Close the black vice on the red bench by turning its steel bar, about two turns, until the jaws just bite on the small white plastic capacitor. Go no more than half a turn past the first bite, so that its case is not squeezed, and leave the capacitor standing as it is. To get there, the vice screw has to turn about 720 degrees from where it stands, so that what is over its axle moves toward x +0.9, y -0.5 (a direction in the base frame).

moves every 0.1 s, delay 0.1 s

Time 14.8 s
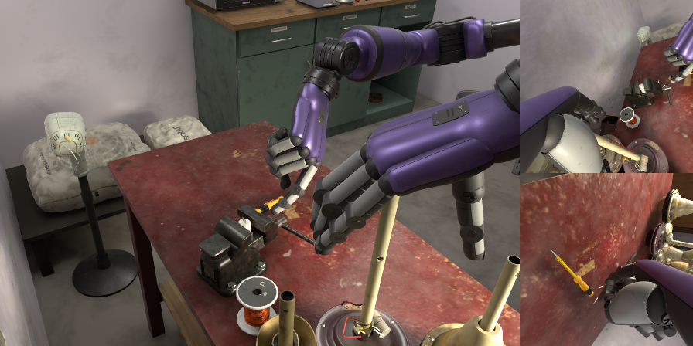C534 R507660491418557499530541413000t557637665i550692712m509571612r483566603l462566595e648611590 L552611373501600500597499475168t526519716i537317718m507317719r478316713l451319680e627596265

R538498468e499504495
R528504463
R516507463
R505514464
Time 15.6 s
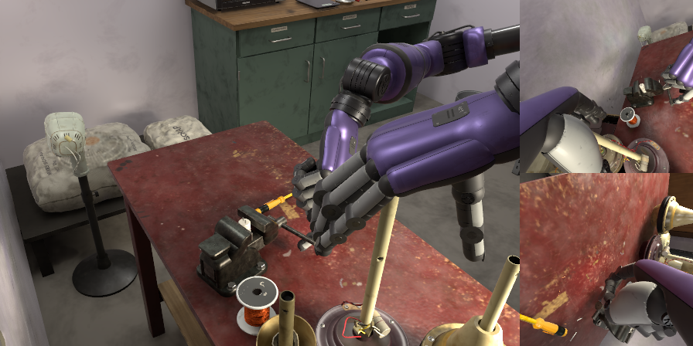C534 R517665466419559500529541414000t557637665i550692712m509571612r483566603l462566595e643614579 L552611373500600500597500475168t526519716i537317718m507317719r478316713l451319680e627596266

hold
hold
hold
R502493497i499499501
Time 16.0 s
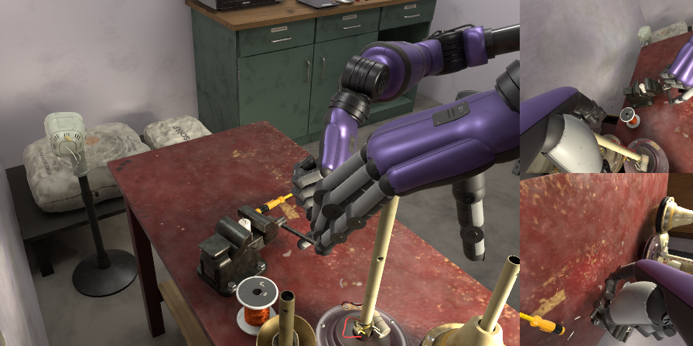C534 R517665466419558499530541414000t557637665i551693712m509571612r483566603l462566595e643614579 L552611373500600500597500475168t526519716i537317718m507317719r478316713l451319680e627596266

R502486495
R502472495
R501460498i497499501
R495456504i496498501
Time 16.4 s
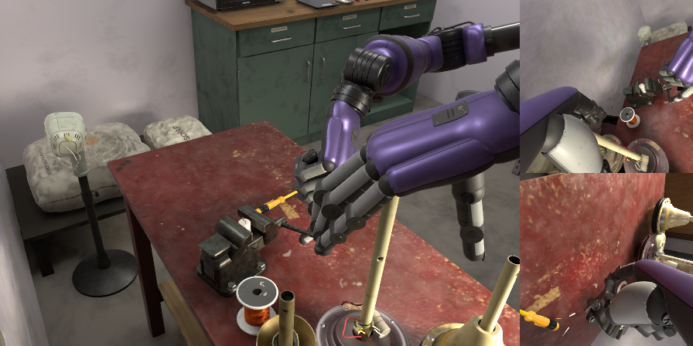C534 R517655464418558499531542415000t557637665i553694712m509571612r483566603l462566595e642610579 L552611373500600500597500475168t526519716i537317718m507317719r478316713l451319680e627596266

R487459510
R479466517i495497501
R473472524i496497501
R470480529i496496501
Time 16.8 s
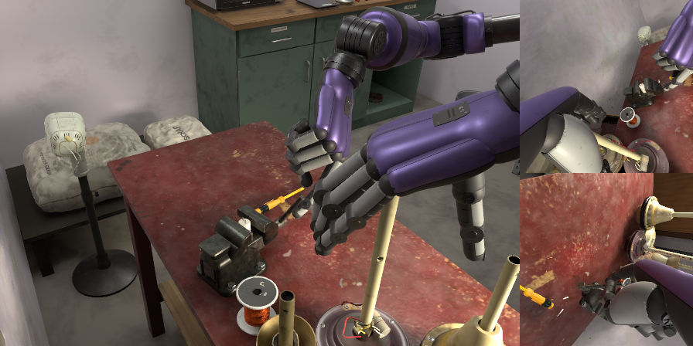C534 R509641471419559498532541414000t557637665i550696711m509571612r483566603l462566595e639601579 L552611373500600500597500475168t526519716i537317718m507317719r478316713l451319680e627596265

R468489531i498494502e495491493
R468500532i499493502
R469507532i500493503
R472516530i501492503
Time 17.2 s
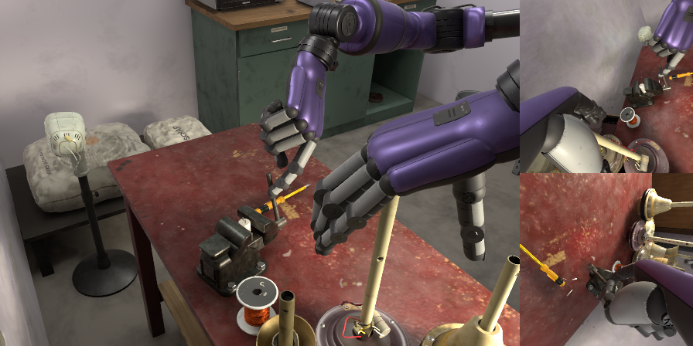C534 R496640483420560498532539414000t557637665i547694711m509571612r483566603l462566595e637598577 L552611373500600500597500475168t526519716i537317718m507317719r478316713l451319680e627596265

R475523528i502493503
R480531523
R484535519i503494502
R489537514
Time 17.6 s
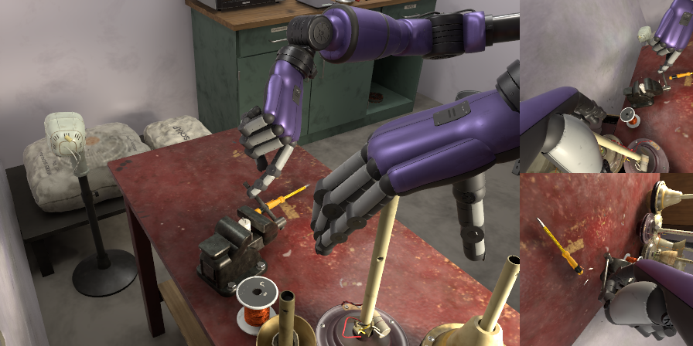C534 R486652493420560497532538413000t557637665i548690713m509571612r483566603l462566595e637602574 L552611373500600500597500475168t526519716i537317718m507317719r478316713l451319680e627596265

R492534512i504496501
R489519516i504498500
R483505521i504499500
R481502522i503501499
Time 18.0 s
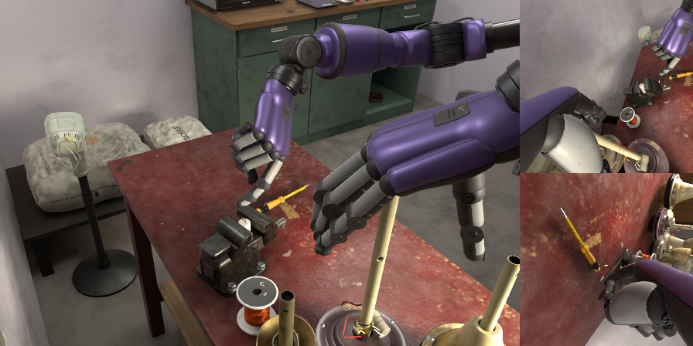C534 R480661499419559498530539413000t557637665i551687714m509571612r483566603l462566595e637605571 L552611373500600500597500475168t526519716i537317718m507317719r478316713l451319680e627596265

R486508517i501503499
R497511506i499504499e493497480
R510510494
R524503481i498502500
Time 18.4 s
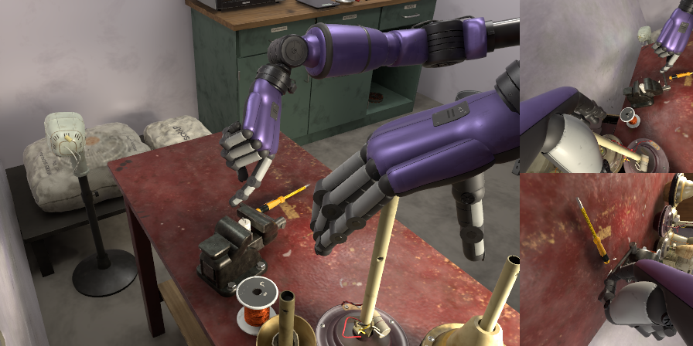C534 R477665502419559498531540414000t557637665i551691713m509571612r483566603l462566595e636605569 L552611373500600500597500475168t526519716i537317718m507317719r478316713l451319680e627596265

R535497470
R539494465i499502499
R538493469i500501499
R532493490e505504510
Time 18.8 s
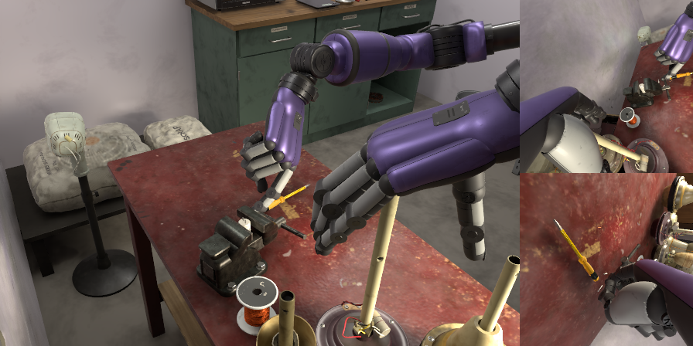C534 R492663489418558500529541414000t557637665i550692712m509571612r483566603l462566595e641610577 L552611373500600500597500475168t526519716i537317718m507317719r478316713l451319680e627596265

R528492510
R532490513
R539491500
R541494481
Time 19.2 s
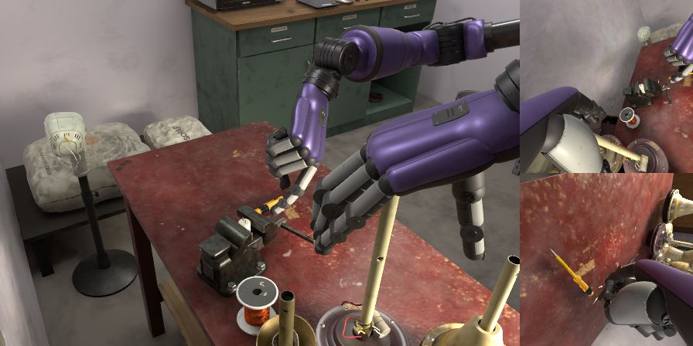C534 R507660491418557499530541414000t557637665i550693712m509571612r483566603l462566595e648612590 L552611373501600500597499475168t526519716i537317718m507317719r478316713l451319680e627596266

R538498468
R528504462
R517508462
R505515464
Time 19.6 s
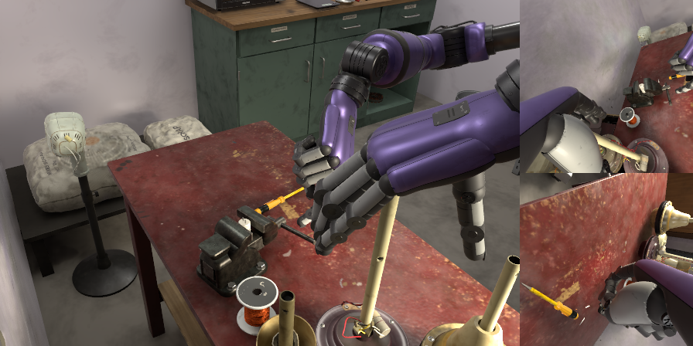C534 R519661476418558499530541414000t557637665i550693712m509571612r483566603l462566595e648615587 L552611373500600500597500475168t526519716i537317718m507317719r478316713l451319680e627596266

R497516467
R495503475e488499474
R497484484
R500467493
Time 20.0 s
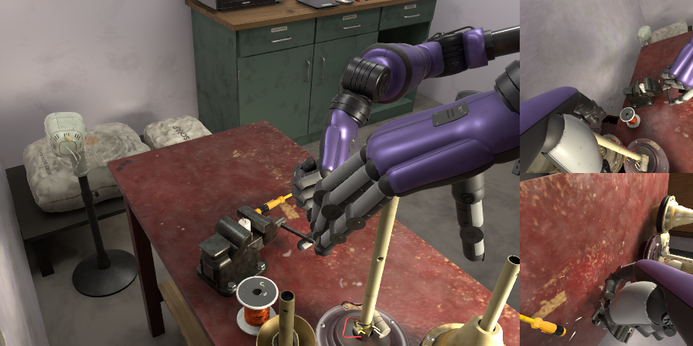C534 R516663465419558500529541414000t557637665i552693712m509571612r483566603l462566595e643614578 L552611373500600499597500475168t526519716i537317718m507317719r478316713l451319680e627596266

R501459498
R494457504i497498501
R487459511
R479465519
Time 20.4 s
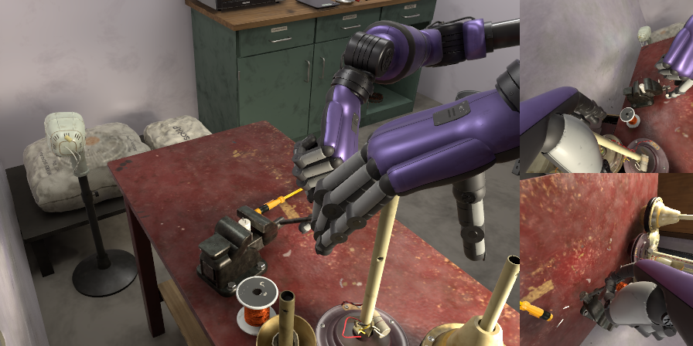C534 R515647466419558499531542414000t557637665i552695711m509571612r483566603l462566595e640606578 L552611373500600500597500475168t526519716i537317718m507317719r478316713l451319680e627596266

R474471524i496496502
R470480529
R468488531i497494503
R468499532i498493503
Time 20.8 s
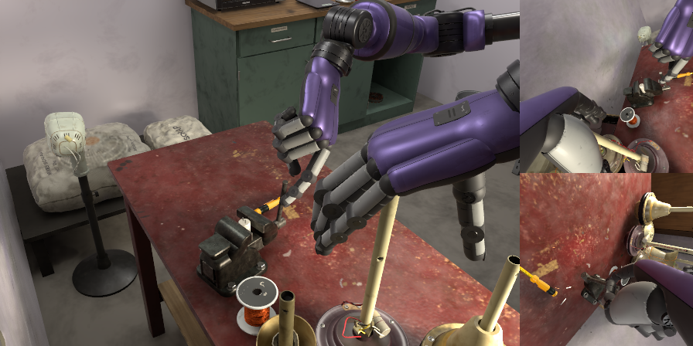C534 R502639477420560498532540414000t557637665i549696711m509571612r483566603l462566595e638600578 L552611373500600500597500475168t526519716i537317718m507317719r478316713l451319680e627596265

R469507532i500492503
R471516530
R475523527i502492503
R480529523i502493502e497508485
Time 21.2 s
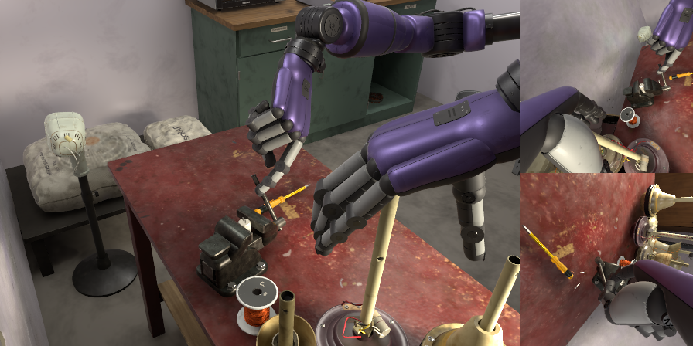C534 R490645488420560497532538413000t557637665i548692713m509571612r483566603l462566595e637601575 L552611373500600500597500475168t526519716i537317718m507317719r478316713l451319680e627596265

R484532519i503494502
R490533515
R495533510i504497501
R499529506i504497501
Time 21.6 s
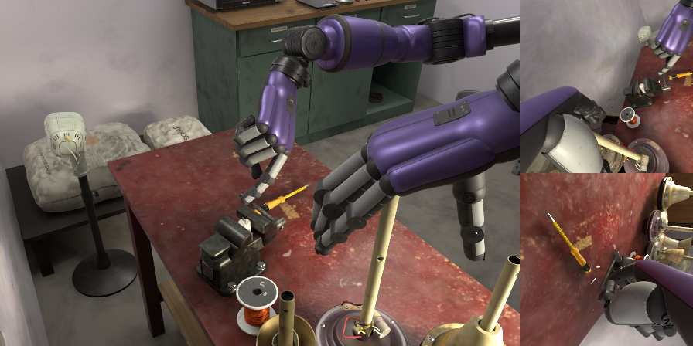C534 R484659494420559498531538413000t557637665i548689714m509571612r483566603l462566595e638605572 L552611373500600500597500475168t526519716i537317718m507317719r478316713l451319680e627595265

R502524503i504499500
R503514502
Ri504501499
hold
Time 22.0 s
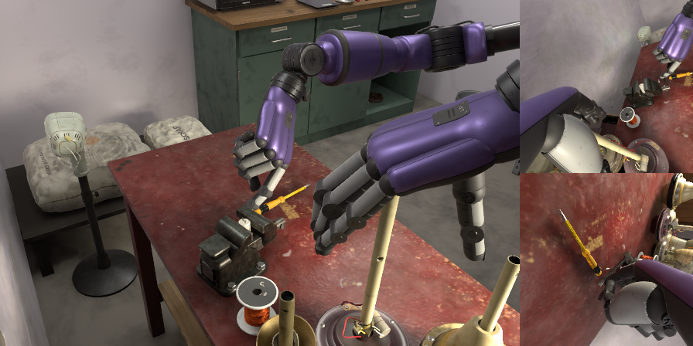C534 R484665494419558499530539413000t557637665i550689714m509571612r483566603l462566595e639609572 L552611373500600500597500475168t526519716i537317718m507317719r478316713l451319680e627595265

R502500502i504502499
R503499503i504503499
R506492504
R510482507i503503499
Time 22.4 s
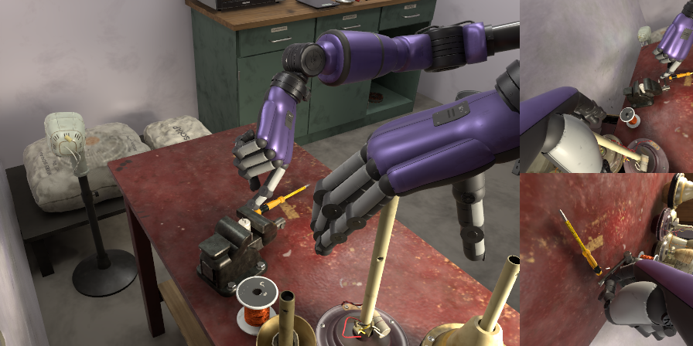C534 R484664495419558499529540413000t557637665i552690713m509571612r483566603l462566595e639609573 L552611373500600500597500475168t526519716i537317718m507317719r478316713l451319680e627595265

R516470510i502503499e498487508
R520461513i498501500
R524457513i497500500
R526456513
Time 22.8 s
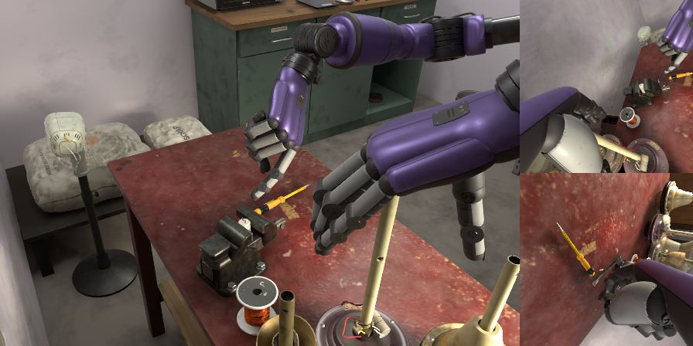C534 R493649500418557499529541414000t557637665i552693712m509571612r483566603l462566595e643604585 L552611373500600500597500475168t526519716i537317718m507317719r478316713l451319680e627595265

R525456513
R524458514
R520467512e500485509
R514476508
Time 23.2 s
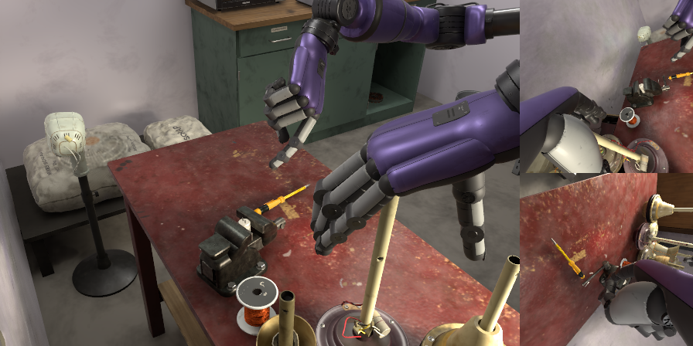C534 R503632505418557499530541414000t557637665i551692712m509571612r483566603l462566595e647598595 L552611373500600500597499475168t526519716i537317718m507317719r478316713l451319680e627595265

R507487504
R502495501
hold
hold
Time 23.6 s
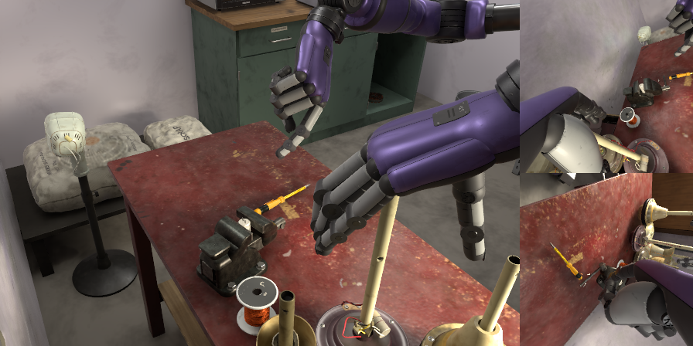C534 R505629506419558499530540414000t557637665i551692712m509571612r483566603l462566595e647596596 L552611373500600500597500475168t526519716i537317718m507317719r478316713l451319680e627596265

hold
hold
hold
hold
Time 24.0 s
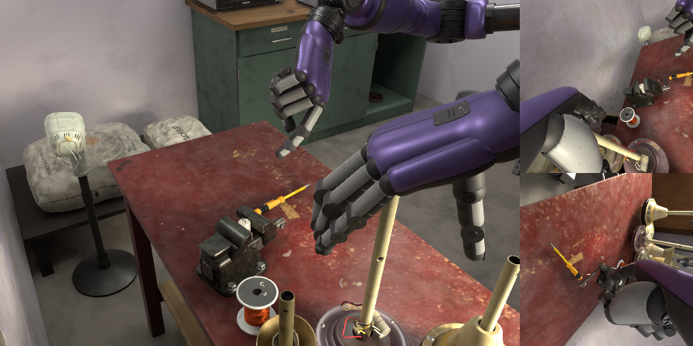C534 R505629506419559499530540414000t557637665i551692712m509571612r483566603l462566595e647596596 L552611373500600500597500475168t526519716i537317718m507317719r478316713l451319680e627596265

hold
hold
hold
hold
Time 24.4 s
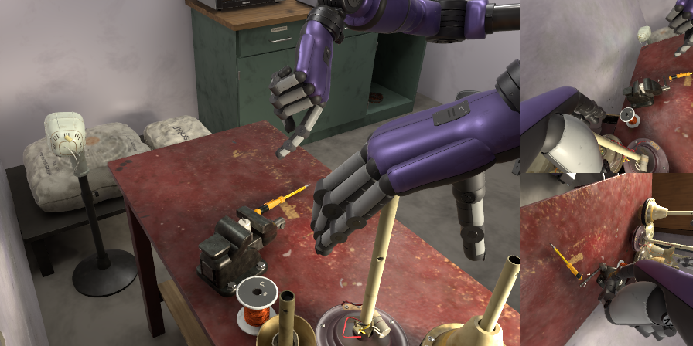C534 R505629506419559499530540414000t557637665i551692712m509571612r483566603l462566595e647596596 L552611373500600500597500475168t526519716i537317718m507317719r478316713l451319680e627596265

hold
hold
hold
hold
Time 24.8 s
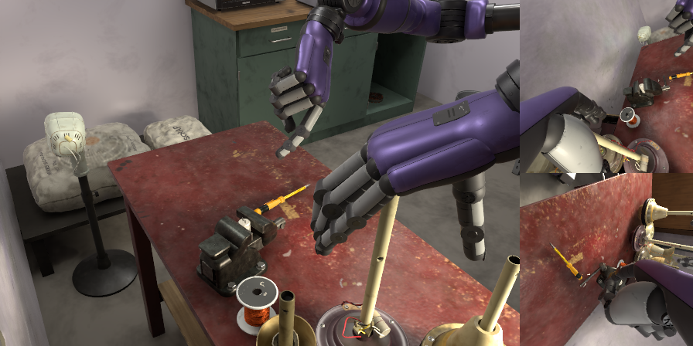C534 R505629506419559499530540414000t557637665i551692712m509571612r483566603l462566595e647596596 L552611373500600500597500475168t526519716i537317718m507317719r478316713l451319680e627596265

hold
hold
hold
hold
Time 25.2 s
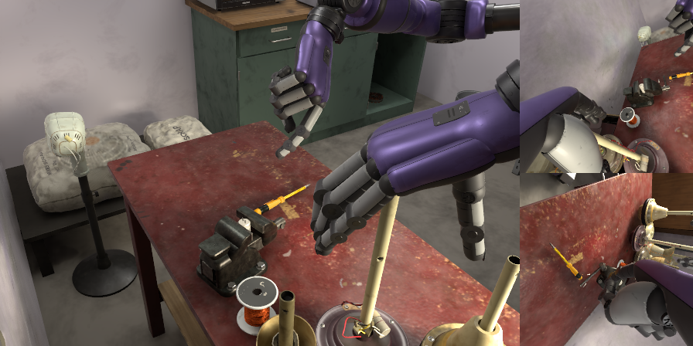C534 R505629506419559499530540414000t557637665i551692712m509571612r483566603l462566595e647596596 L552611373500600500597500475168t526519716i537317718m507317719r478316713l451319680e627596265

done
